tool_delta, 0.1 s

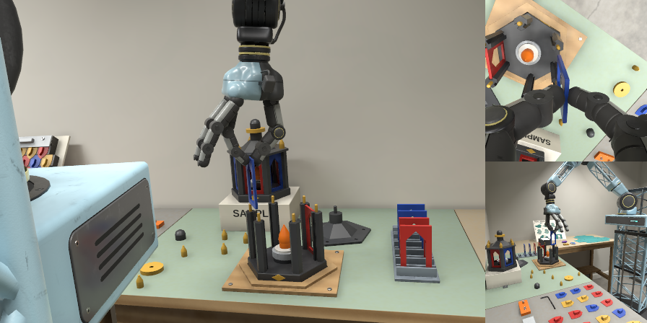R 0 166 884, -12 99 -3, -97 -13 -22, 0, tips 0 -13 175, 30 95 176, 0 10 178, -30 95 176. Camera 423, -2 20 98, 100 8 0

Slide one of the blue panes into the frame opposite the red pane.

R500499505t500510496i500499500m500482492r500500500
